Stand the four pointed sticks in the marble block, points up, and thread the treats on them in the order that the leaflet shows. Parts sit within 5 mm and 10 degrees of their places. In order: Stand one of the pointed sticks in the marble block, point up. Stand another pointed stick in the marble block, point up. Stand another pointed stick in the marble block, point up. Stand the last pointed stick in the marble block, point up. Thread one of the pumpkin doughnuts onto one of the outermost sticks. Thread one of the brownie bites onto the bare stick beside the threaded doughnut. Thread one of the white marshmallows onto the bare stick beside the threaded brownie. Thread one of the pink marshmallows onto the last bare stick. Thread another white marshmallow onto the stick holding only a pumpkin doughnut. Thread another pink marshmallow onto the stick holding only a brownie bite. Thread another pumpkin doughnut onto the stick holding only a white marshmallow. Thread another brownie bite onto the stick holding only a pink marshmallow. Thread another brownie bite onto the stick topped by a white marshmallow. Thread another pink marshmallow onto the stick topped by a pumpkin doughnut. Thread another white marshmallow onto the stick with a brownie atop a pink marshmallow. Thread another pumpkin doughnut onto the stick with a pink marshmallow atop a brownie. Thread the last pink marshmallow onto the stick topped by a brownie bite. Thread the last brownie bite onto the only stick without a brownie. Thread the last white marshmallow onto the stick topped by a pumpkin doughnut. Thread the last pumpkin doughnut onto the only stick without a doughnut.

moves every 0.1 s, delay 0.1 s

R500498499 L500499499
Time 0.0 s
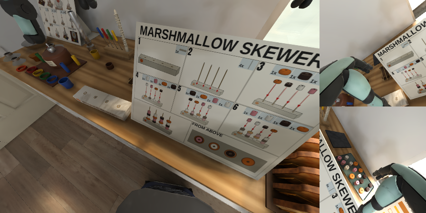C556 R553516301500600500514500599081t513490603i518589604m503590605e610501246 L470509293500600500486500401081t513510603i518411604m503410605e397492270 E509535

R500496498 L500496498
R499491497501500500500e499492498 L499490497e499491495
R499484496e499484494 L499484496501500500500e497482490
R499478495e498477492 L499479495e497476489
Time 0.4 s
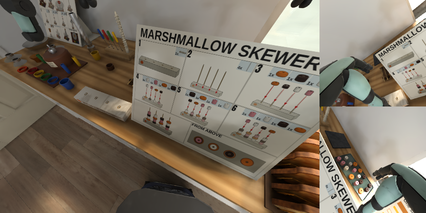C556 R553516302500600500514500599081t513490603i518589604m503590605e610502246 L470509294500600500486500401081t513510603i518411604m503410605e397493269 E509535

R499475496e497474492 L499476495e498475490
R500472499e496473493 L500473498e500473490
R500475500e496475494 L500474500501500500500e500475491
R500478500501500500500e497477494 L500478500e500477493
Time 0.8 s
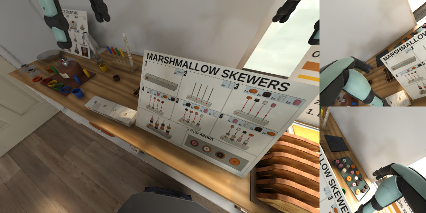C552 R554517309500600501514499599081t513490603i518589604m503590605e610504249 L471511301500600501486501401081t513510603i518411604m503410605e398494272 E509535

R500481499e498478494 L500481499e499479494
R500480499e498478494 L500480499e499478494
R500479499e497477495 L500479499e500478494
R500480499e497477495 L500480499e500478494
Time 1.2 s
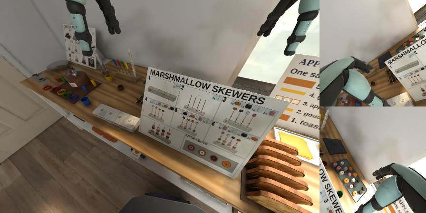C549 R555521315500600501515499599081t513490603i518589604m503590605e610506253 L472514307500600501486501401081t513510603i518411604m503410605e398496275 E509535

R500480499e497478496 L500480499e500479495
R500479500e496478496 L499479500e500479495
R500481500500500500500e496478496 L499480500e500479495
R499481500e497479497 L500481499e500479495
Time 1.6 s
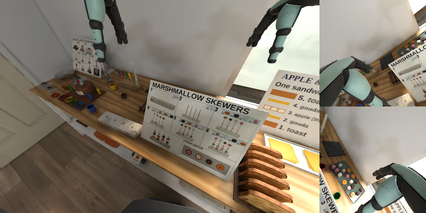C546 R556524322500600501515499599081t513490603i518589604m503590605e609507256 L473517314500600501485501401081t513510603i518411604m503410605e399497279 E509535

R499479499e496478497 L500479499e501478496
R500479499e497477496 L500479500e501478496
R501479500500500500500e496477496 L500479500499500500500e501478496
R500481500e496478497 L500480500e501479496
